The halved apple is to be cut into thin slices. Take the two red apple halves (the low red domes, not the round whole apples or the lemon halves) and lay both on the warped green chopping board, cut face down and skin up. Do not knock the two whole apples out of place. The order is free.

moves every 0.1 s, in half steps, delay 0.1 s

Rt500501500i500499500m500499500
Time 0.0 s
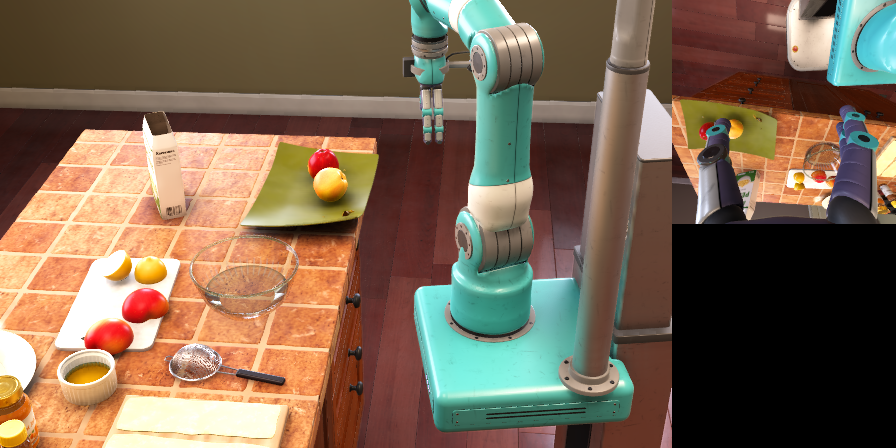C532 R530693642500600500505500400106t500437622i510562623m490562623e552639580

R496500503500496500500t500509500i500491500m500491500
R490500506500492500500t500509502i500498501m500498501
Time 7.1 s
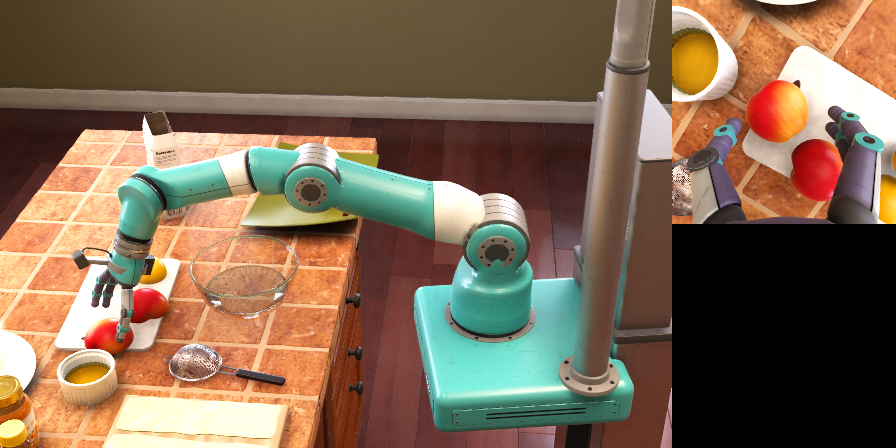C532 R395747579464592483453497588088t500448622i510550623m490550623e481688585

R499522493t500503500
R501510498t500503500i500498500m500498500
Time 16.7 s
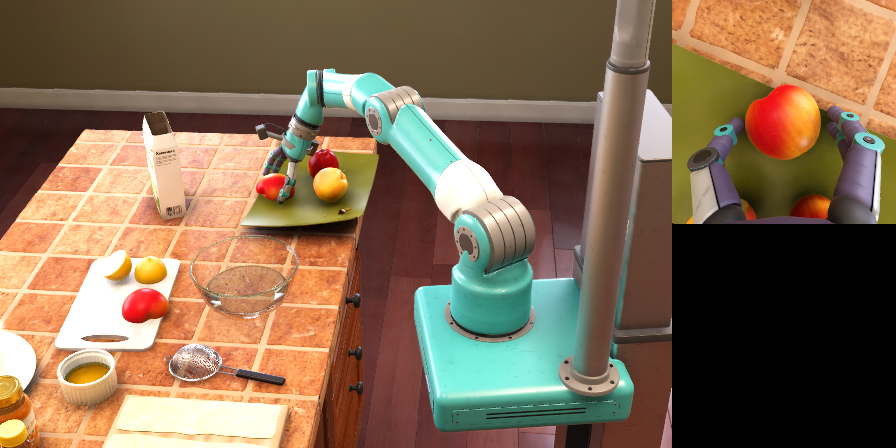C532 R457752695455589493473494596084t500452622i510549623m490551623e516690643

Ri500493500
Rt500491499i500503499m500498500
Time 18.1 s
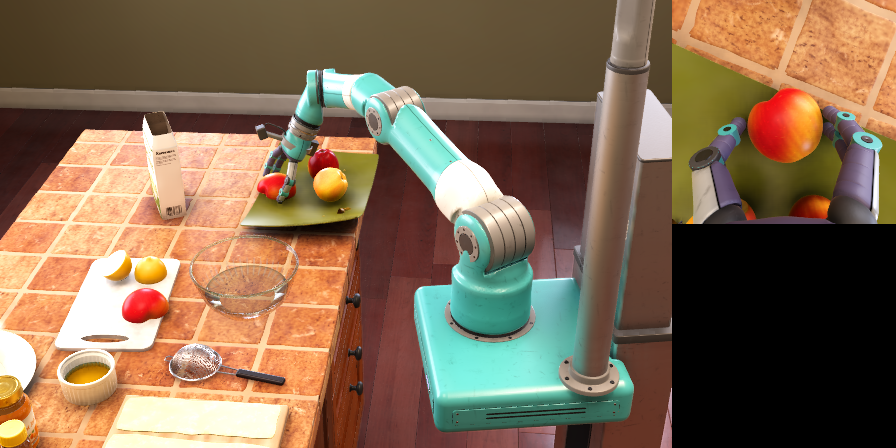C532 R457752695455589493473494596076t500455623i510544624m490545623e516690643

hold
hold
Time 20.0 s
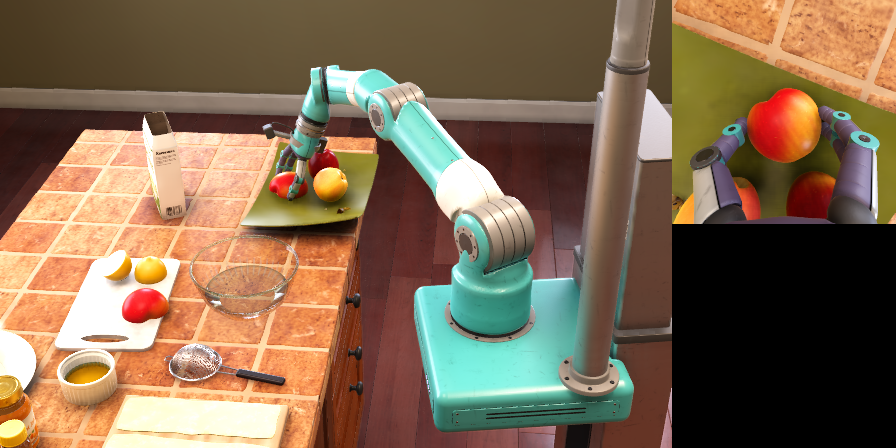C532 R463753697460592495477495597071t500456622i510540623m490543623e517688643

R497484494t500497500i500504500m500504500
R491470488t500494500i500508500m500507500
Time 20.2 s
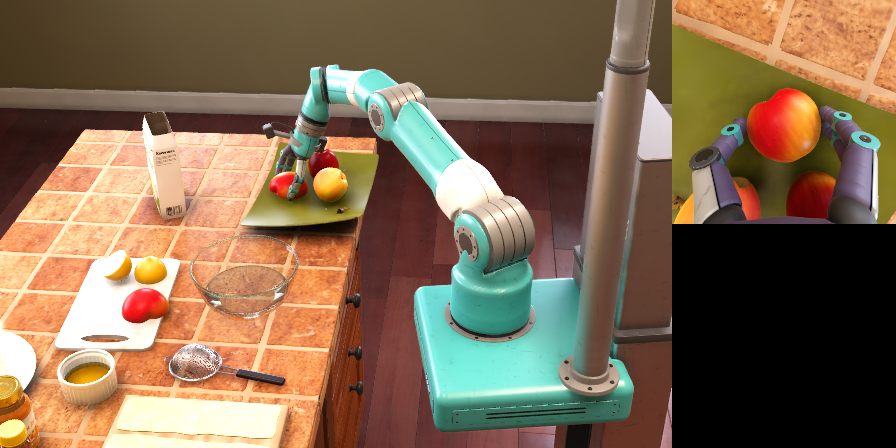C532 R463752697460592495477495597073t500455622i510542623m490544623e517689643

R477456467502504497500m500505500
R463450443505506496500i500505500
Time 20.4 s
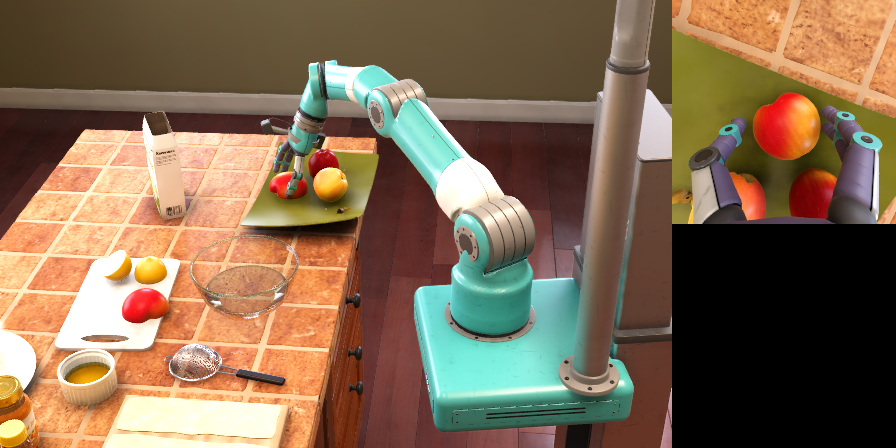C532 R462749695460592495477495597081t500452623i510546623m490548623e517687642

R452452422505506496500
R445462410503504495500
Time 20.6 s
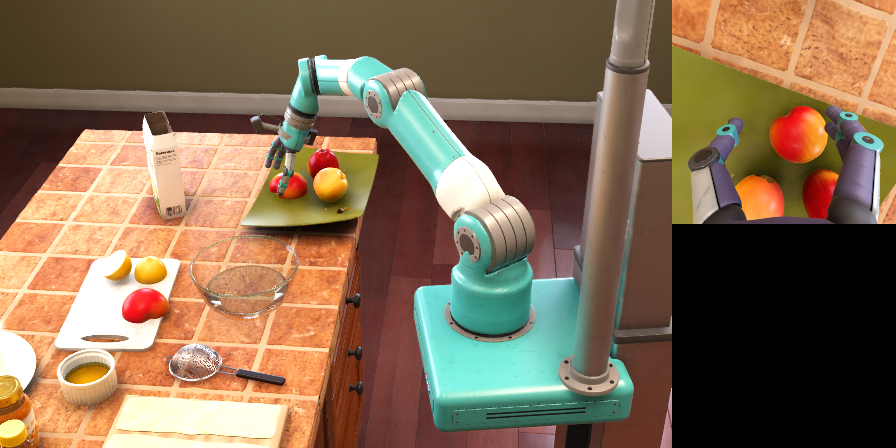C532 R458744689462592498480493598085t500450622i510549623m490550623e515680638

R442470403503504495500
R443476401503506495500
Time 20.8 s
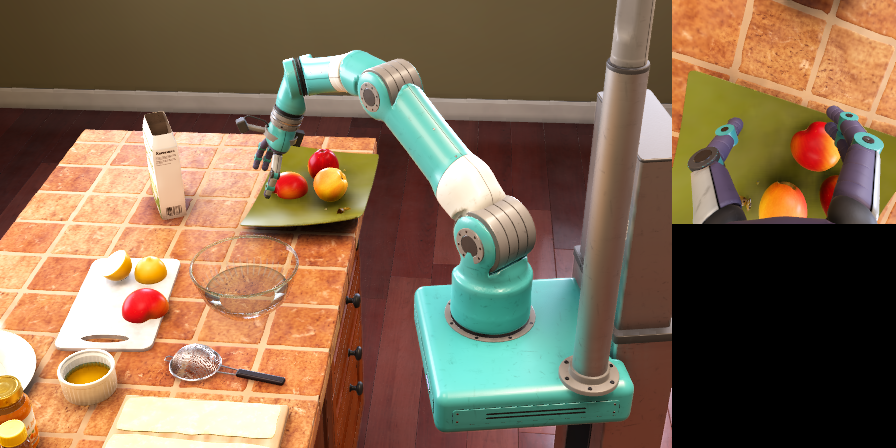C532 R452740679464593500481493598085t500450622i510549623m490550623e513673631

R443480401501506494500
R443486401501504494500
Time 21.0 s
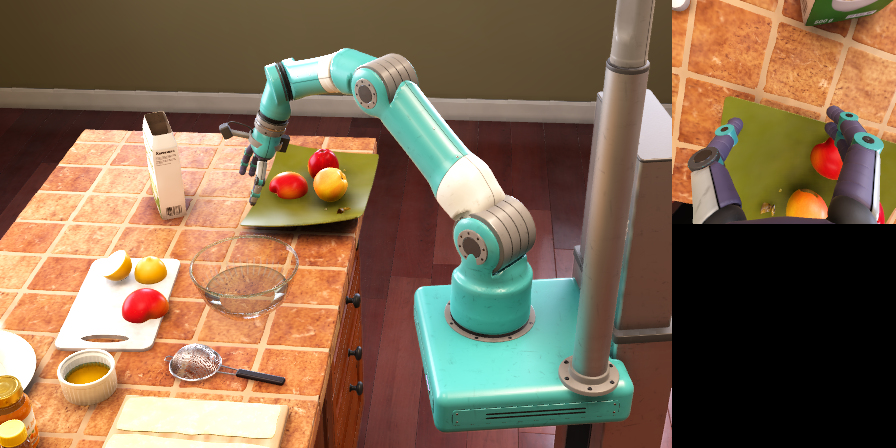C532 R446738669465594502483492598085t500450622i510549623m490550623e511668625

R443488401501504494500
R444490400500504496500
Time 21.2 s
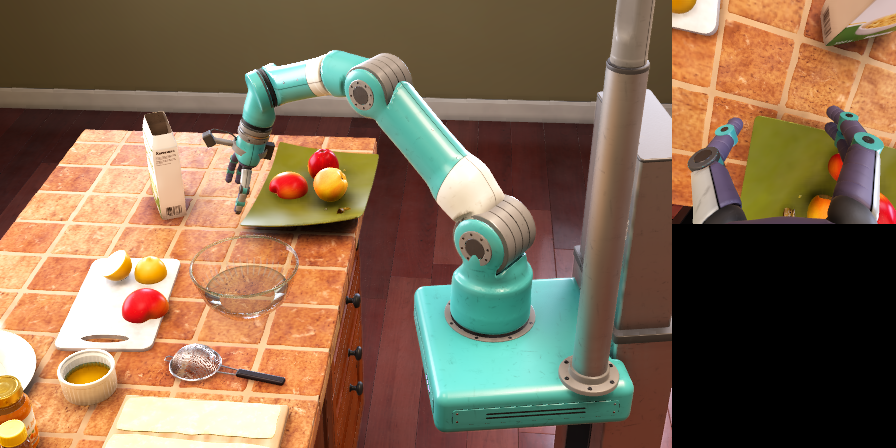C532 R440737659468595503484492598085t500450622i510549623m490550623e508665619

R444492400500504496500
R444496400498504495500
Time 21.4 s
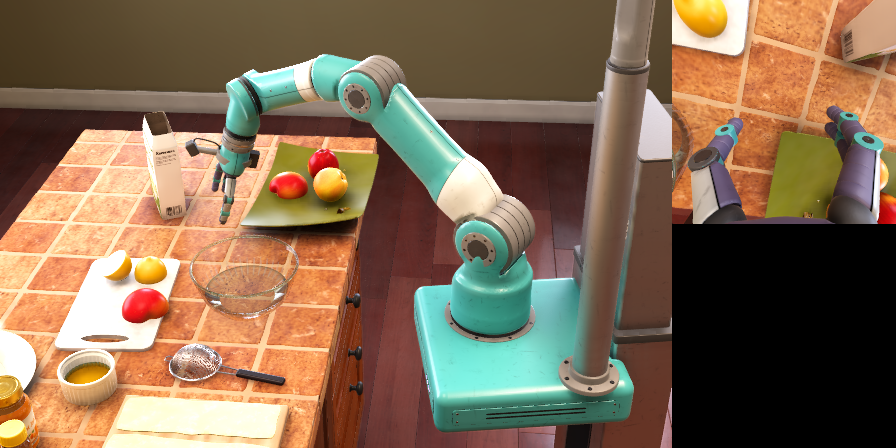C532 R436736652469595504485491599085t500450622i510549623m490550623e505664613

R445498398498504495500
R445502398498504495500
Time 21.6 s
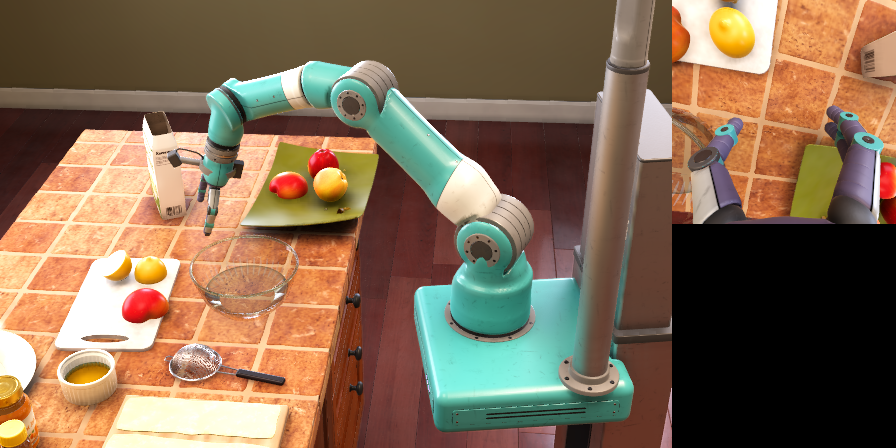C532 R428735639472596504487492599085t500450622i510549623m490550623e502664608

R445506398498504495500
R446508401497502496500
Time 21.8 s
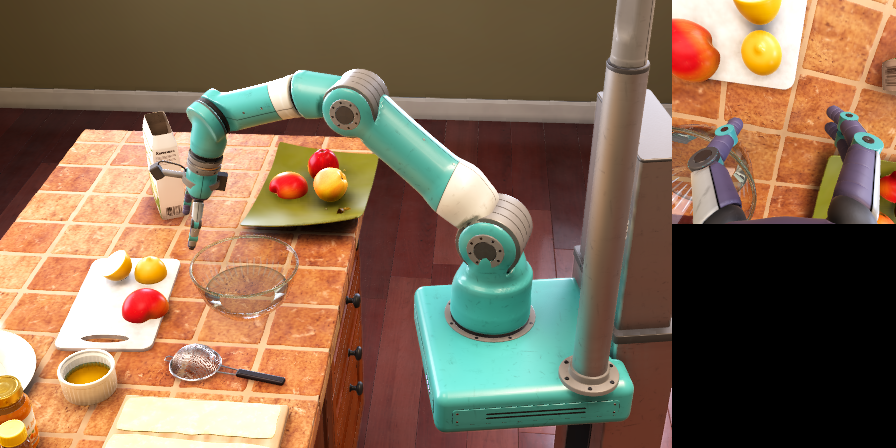C532 R423735628474596504488492599085t500450622i510549623m490550623e498665604

R450514405497502496500
R455518413496502495500
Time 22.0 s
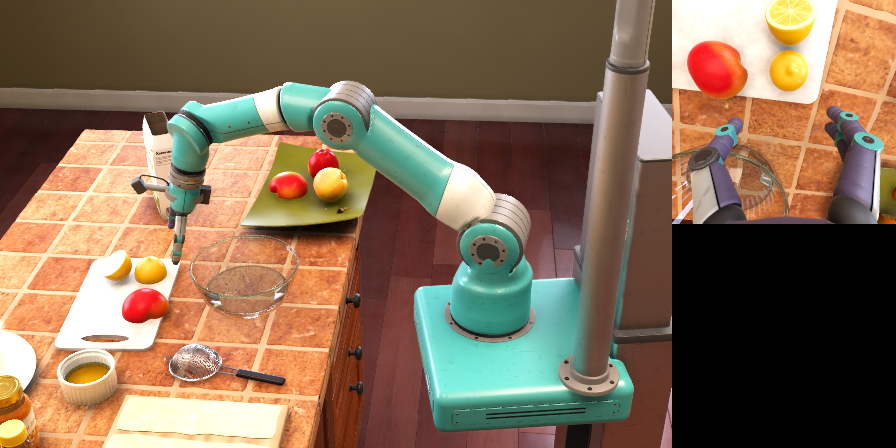C532 R417736618475597504489493599085t500450622i510549623m490550623e494668599

R465518432
R475516454497500498500
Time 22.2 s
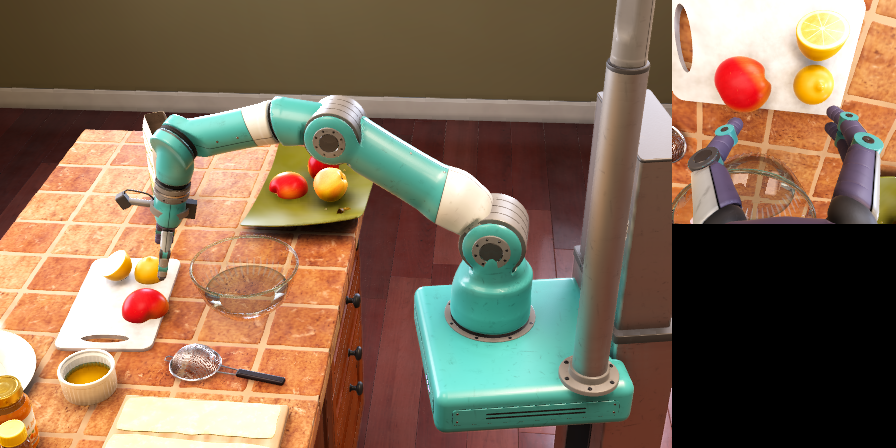C532 R413738609477597503490495599085t500450622i510549623m490550623e490672595

R488510477
R495504493500500500500
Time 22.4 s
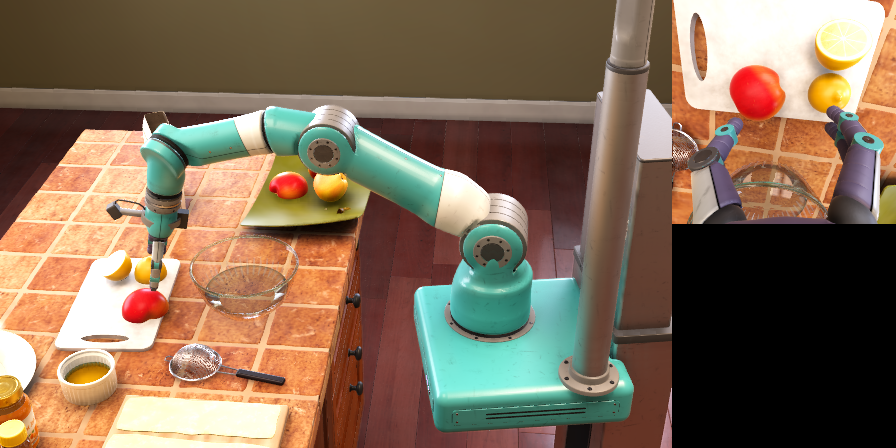C532 R411740606478597502490495599085t500450622i510549623m490550623e488675593

hold
hold
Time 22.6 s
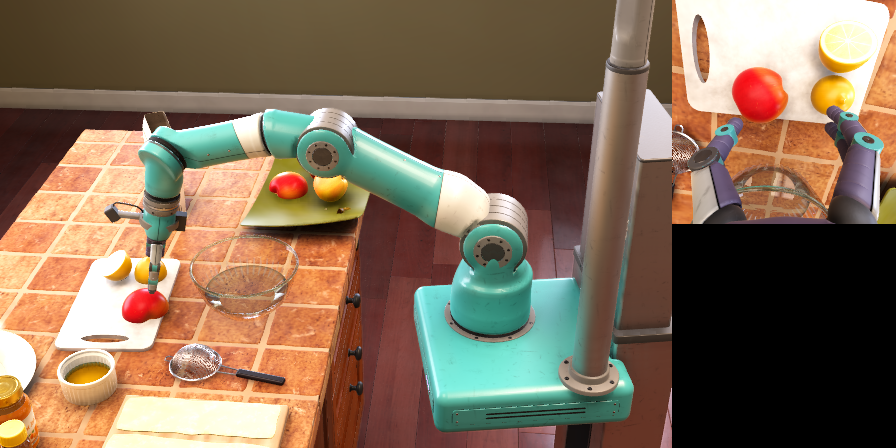C532 R410740605478597503490495599085t500450622i510549623m490550623e487676593

R497508489500498500500
R490518476503494499500
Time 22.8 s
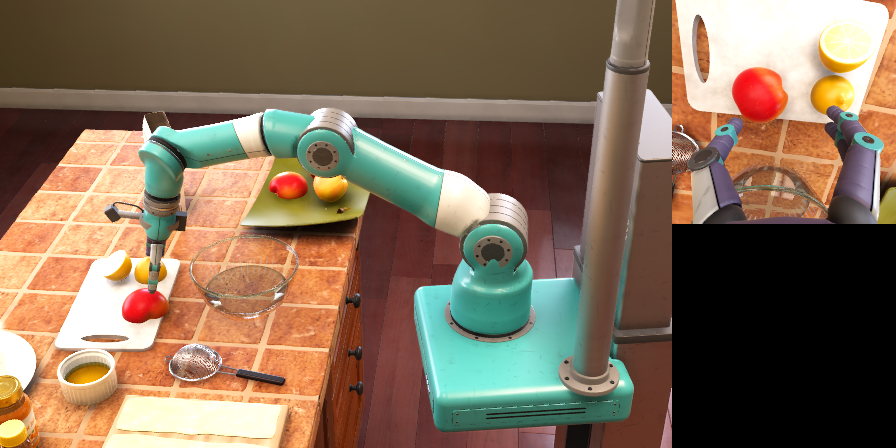C532 R410740605477597503490495599085t500450622i510549623m490550623e487676593

R485532466504490497500
R479542463501488498500
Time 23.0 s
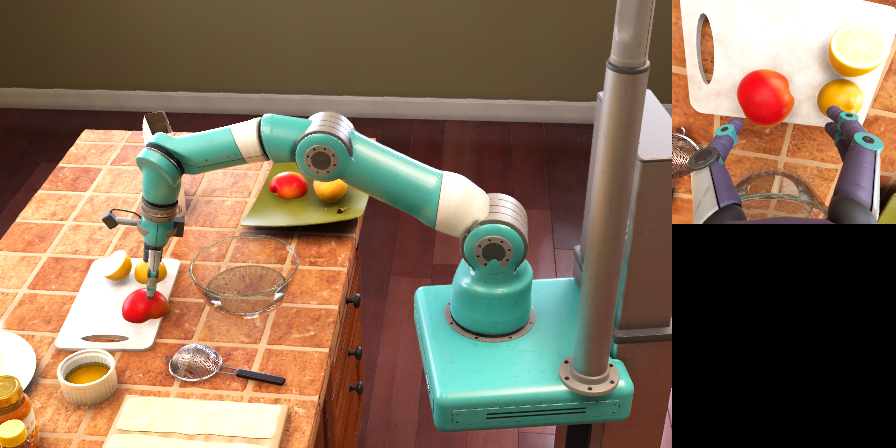C532 R409742602478597503487494599085t500450622i510549623m490550623e487677591

R481544473497492498500
R485538487494496499500t500503500i500497500m500497500
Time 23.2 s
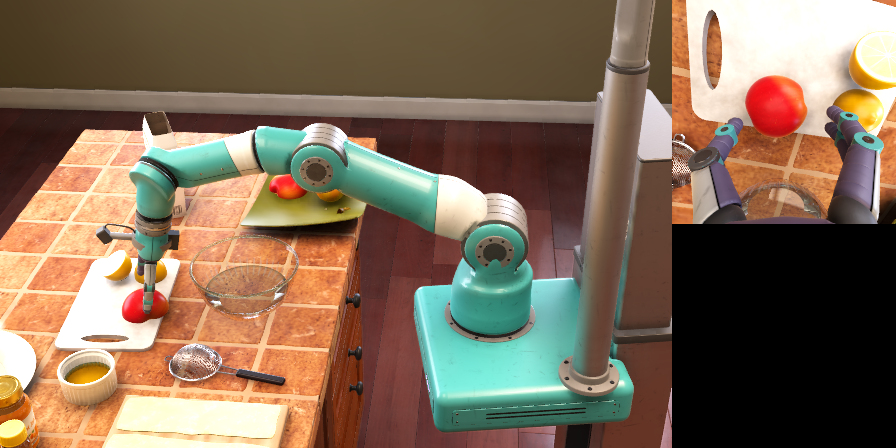C532 R407747598479598502483494598085t500450622i510549623m490550623e484681590

R491530495494498499500t500505500
R496520500t500503500m500497500
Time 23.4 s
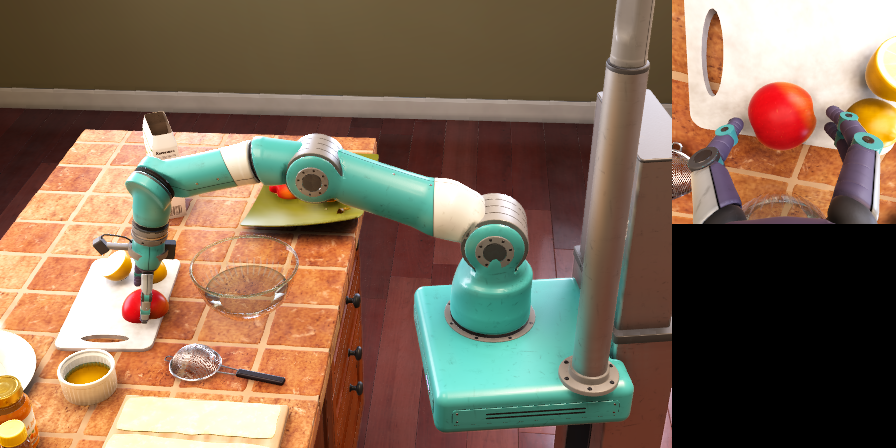C532 R406751597479598500482497598083t500451622i510548623m490548623e482686590

R497510501t500503500i500498500m500497500
Rt500499500i500499500m500499500
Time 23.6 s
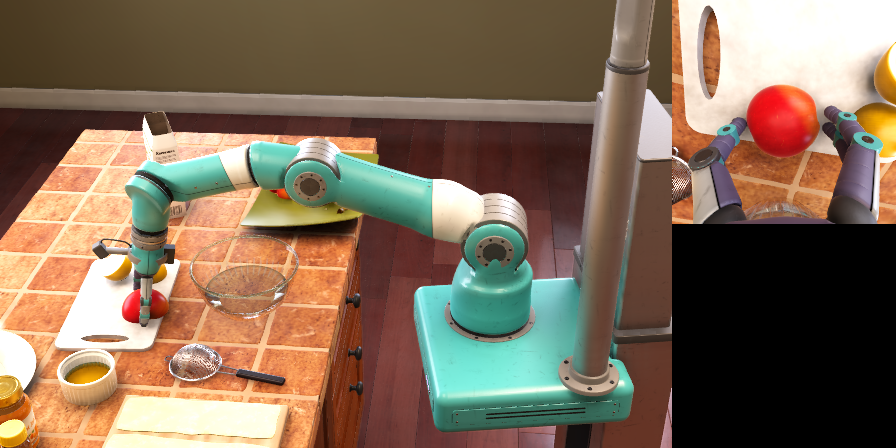C532 R405752597480598499482497598079t500453622i510547623m490547623e482688590

Rt500502500i500497500m500496500
Ri500496500m500495500
R500502500t500504500i500495500m500494500
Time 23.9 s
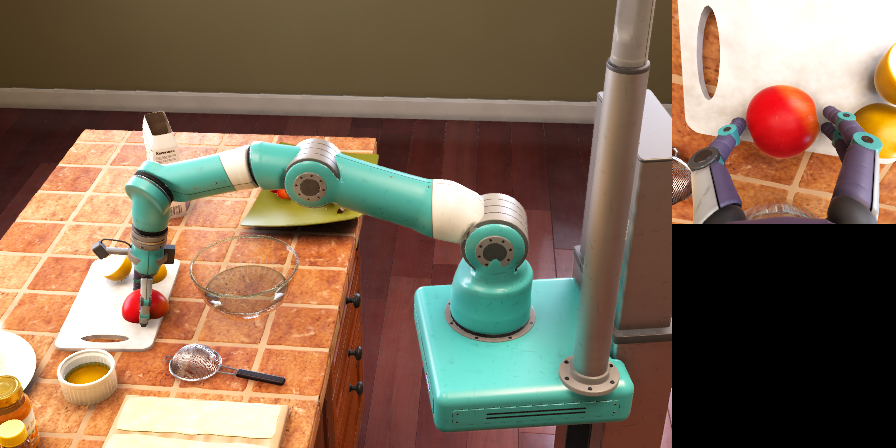C532 R405752597479598499482498598077t500453622i510545623m490545623e482688590

Rt500504500i500495500m500494500
Rt500504500i500495500m500494500
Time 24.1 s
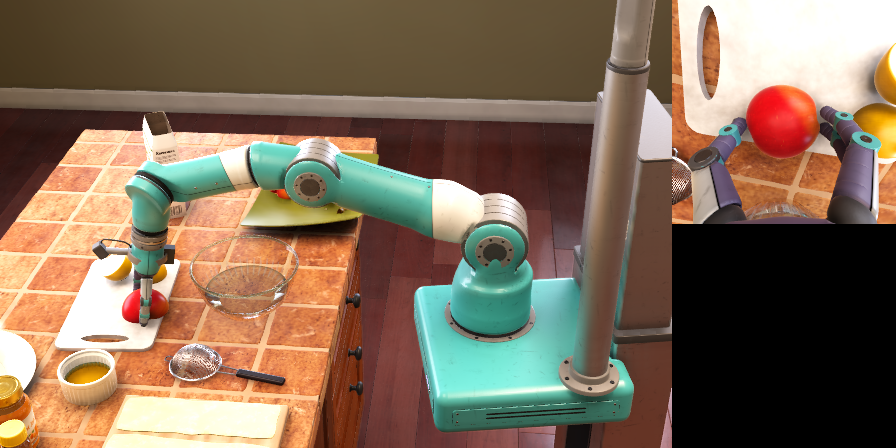C532 R405752597479598499482498598074t500454622i510543623m490543623e482688590

Ri500495500m500494500
Rt500504500i500495500m500494501
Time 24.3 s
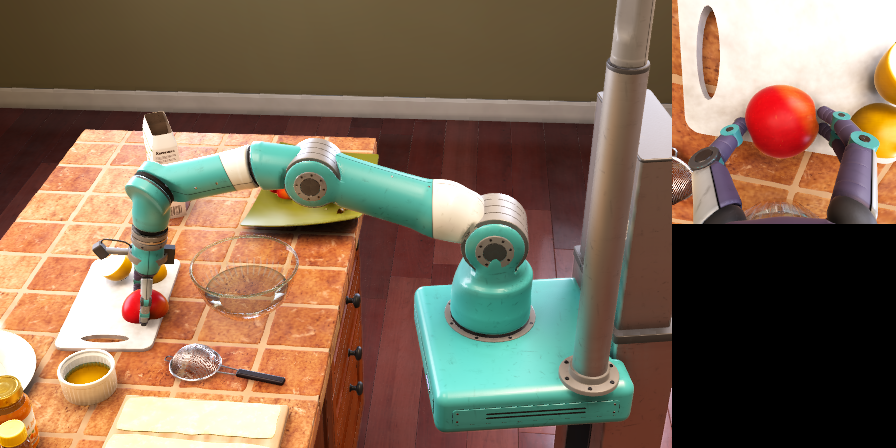C532 R405752597479598499482497598069t500456622i510539623m490541623e482688590

Rt500499500i500495500m500499501
Ri500495500
Rt500504500i500499500m500497500
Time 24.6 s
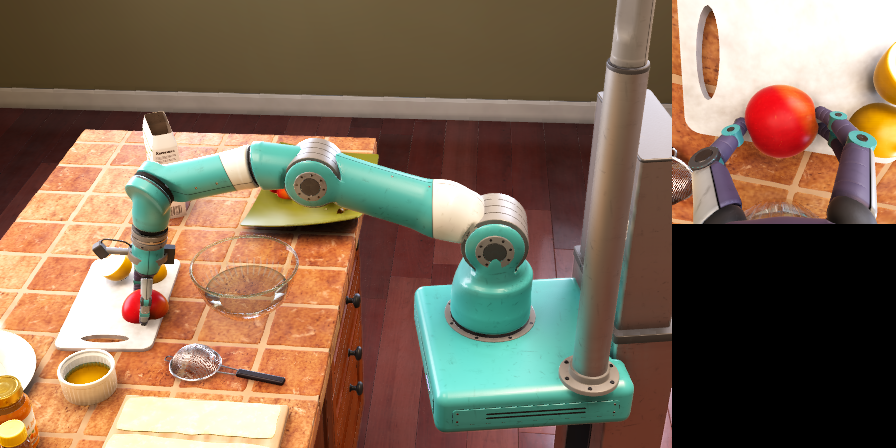C532 R405752597479598499482497598068t500456622i510536623m490540623e482688590

Rt500510500i500497500m500494500
Rt500515500i500493500m500490500
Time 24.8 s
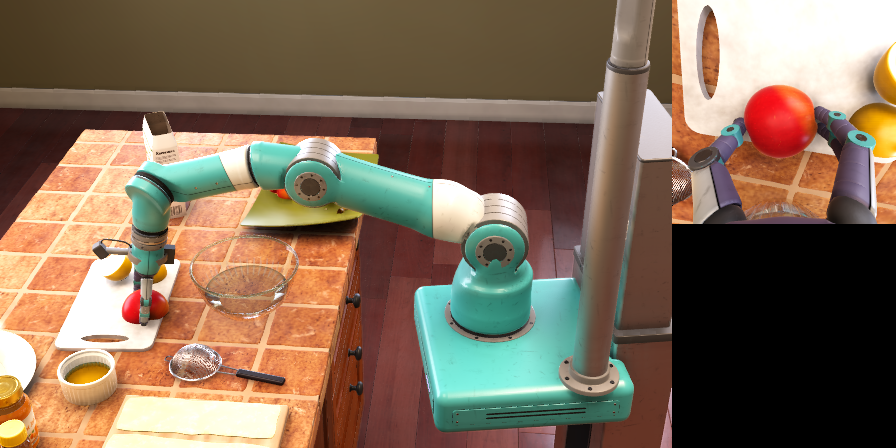C532 R405752597479598499482497598067t500456622i510536623m490540623e482688590

Ri500491499m500489500
Ri500489499m500488500
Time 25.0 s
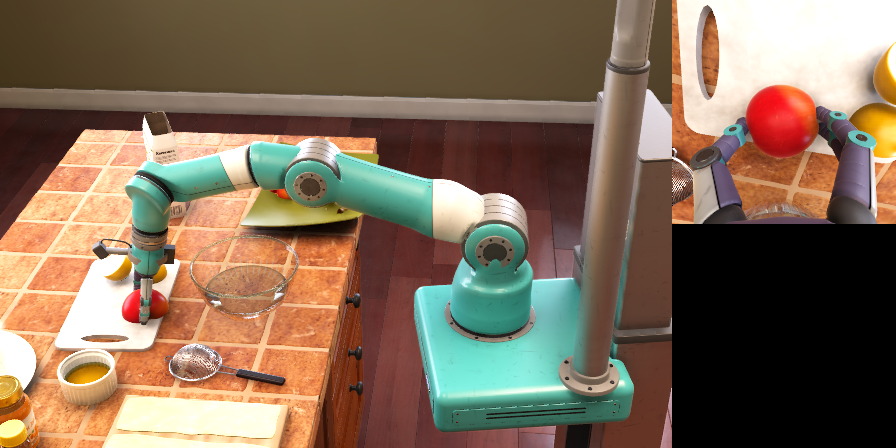C532 R405752597479598499482497598065t500459622i510536623m490540623e482688590

Rt500512499m500487499
hold
Rt500513499
hold
R500500500
R502488501
R503470506498498499500
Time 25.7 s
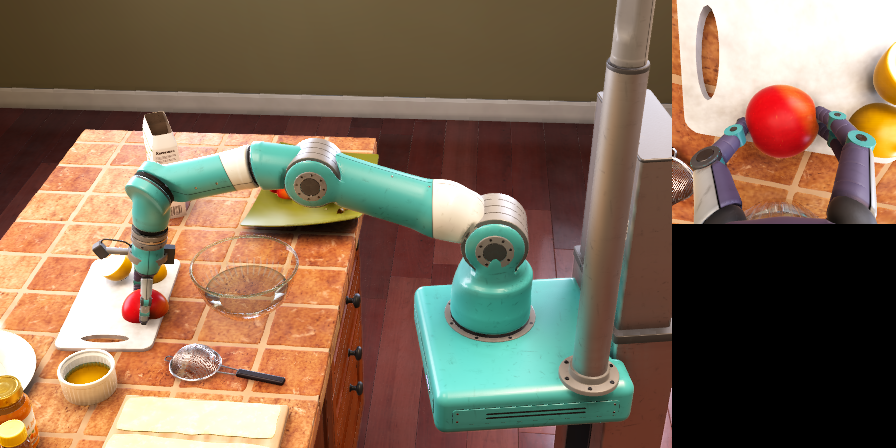C532 R405752597479598499482497598064t500459622i510536623m490539623e482688590

R511446525498496499500
R520432546498492499500
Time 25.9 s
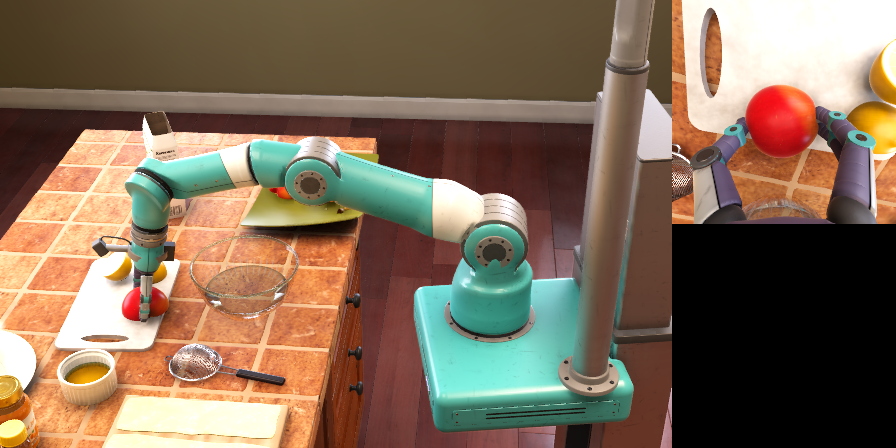C532 R406750598480598499481498598064t500459622i510536623m490539623e482687590

R532438569498488499500
R543452586496486500500
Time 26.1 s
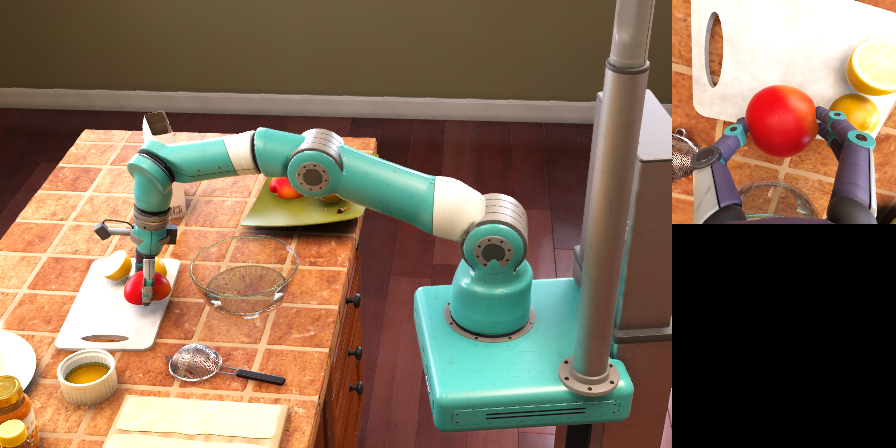C532 R407743602480598497479498598064t500459622i510536623m490539623e484684593

R551470597496484500500
R556482600497482501500
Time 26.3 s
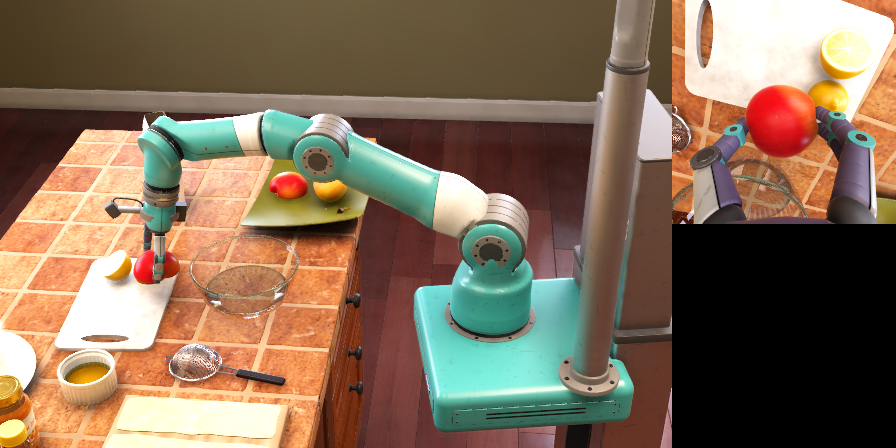C532 R412738610480598495474499597064t500459622i510536623m490539623e487679597

R559492600497480501500
R561498599496478503500
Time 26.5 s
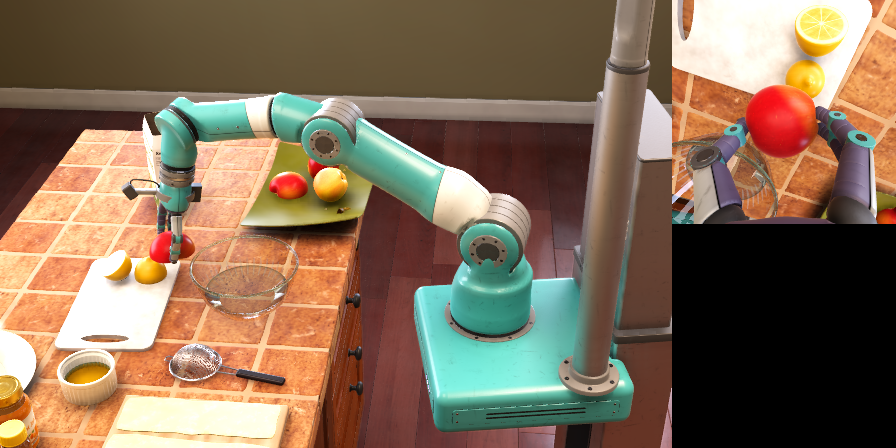C532 R417736621480598493468501595064t500459622i510536623m490539623e491675603

R564504598496476503500
R565508596498476503500
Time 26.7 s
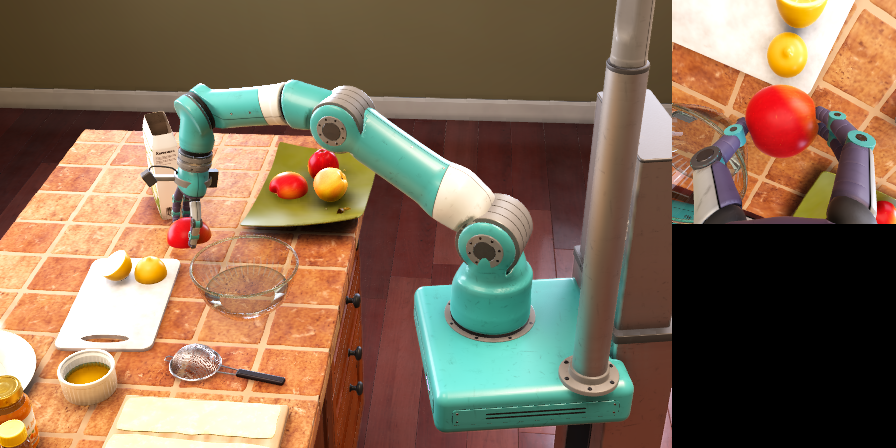C532 R424736631480597490461502592064t500459622i510536623m490539623e494673609

R566512595498474503500
R569514594497472505500
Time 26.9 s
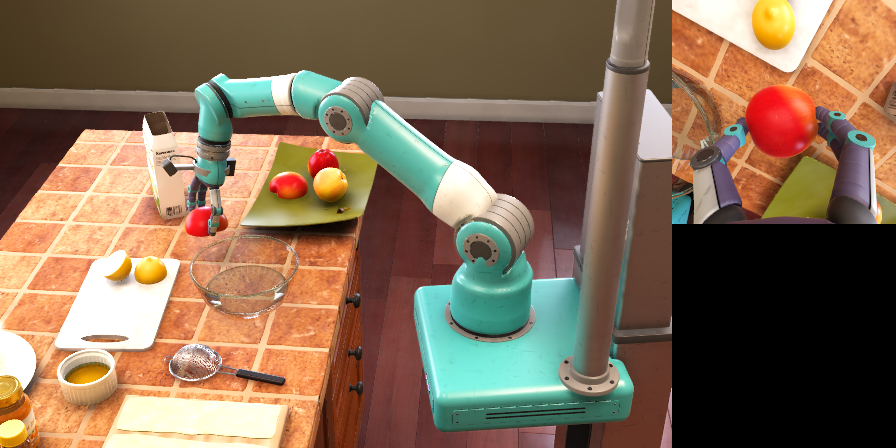C532 R430737640479597487453502588064t500459622i510536623m490539623e498672614

R571518590495470504500
R572522589497470505500
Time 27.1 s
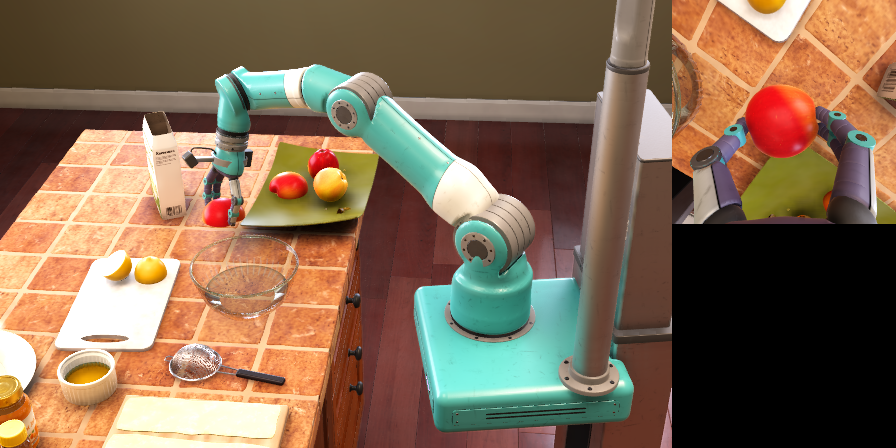C532 R437738650479596484445502583064t500459622i510536623m490539623e501673620

R571528586497470505500
R571530581497468505500
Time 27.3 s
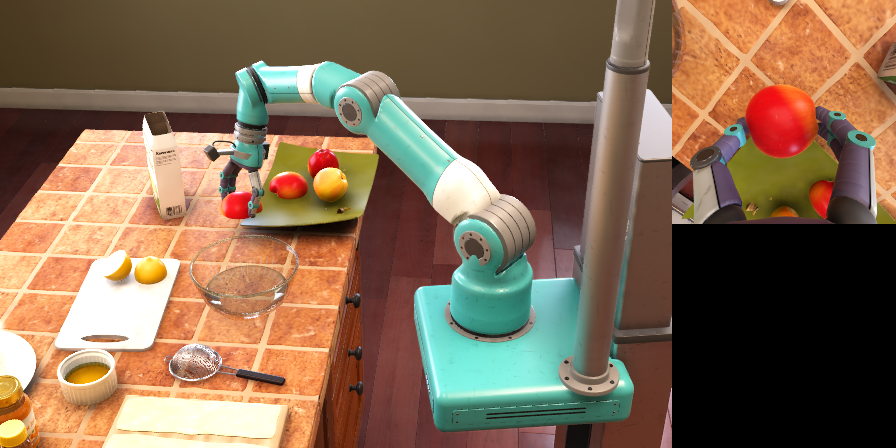C532 R445740659479596480436502577064t500459622i510536623m490539623e504676626

R565534571499470506500
R554534555499474506500
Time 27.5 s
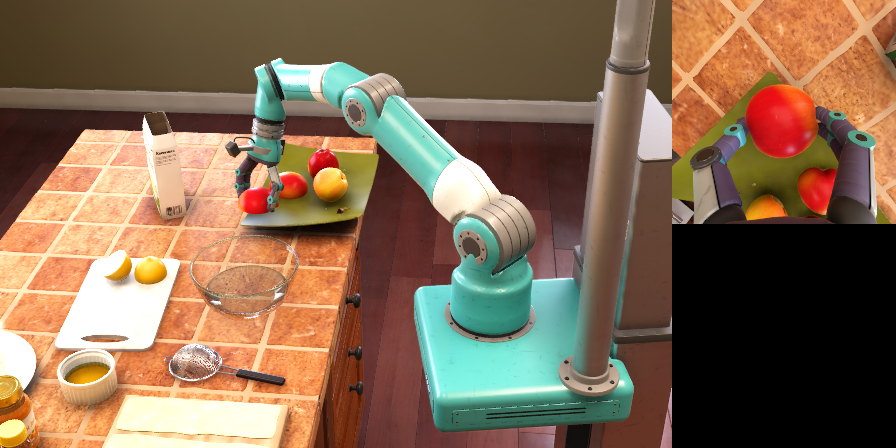C532 R452743667480595477428502570064t500459622i510536623m490539623e507680632

R538532538500480504500
R523526524499486502500
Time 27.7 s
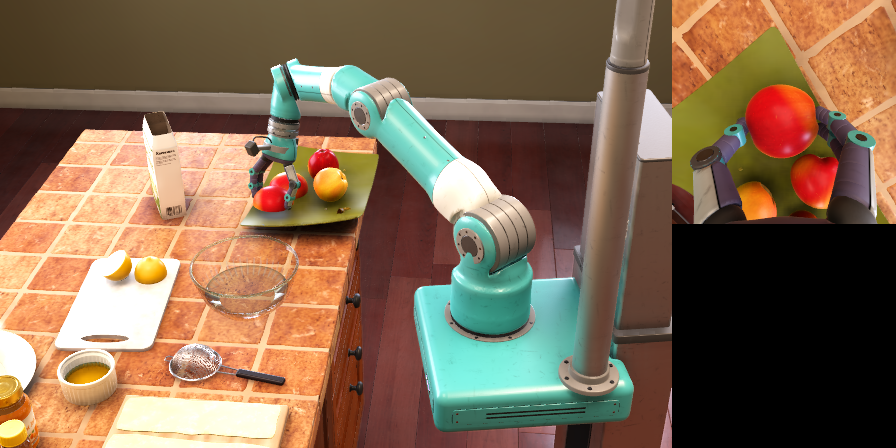C532 R458747673479594474422500562064t500459622i510536623m490539623e510684636

R512522511499492502500
R506516506
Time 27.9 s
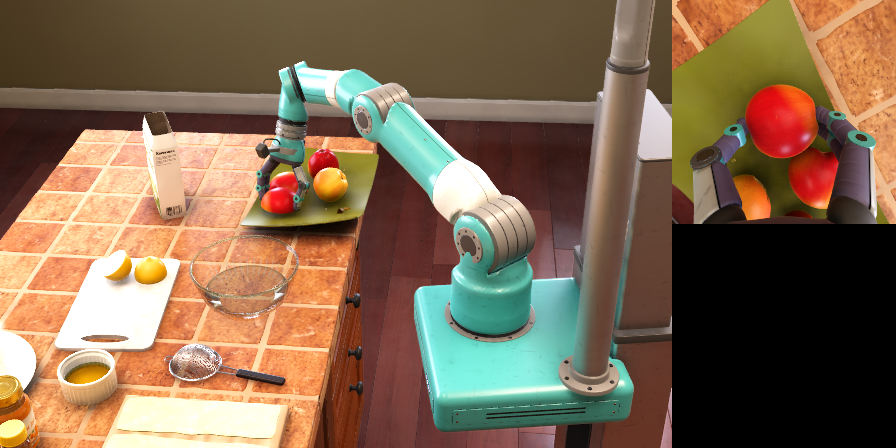C532 R461750676480594473419500558064t500459622i510536623m490539623e510687638

R503508502500498500500
hold
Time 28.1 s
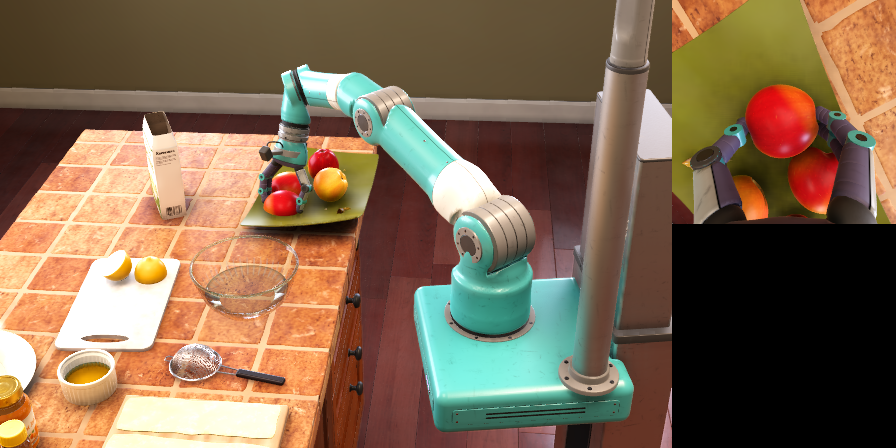C532 R462752677480594472418499557064t500459622i510536623m490539623e511688639

hold
hold
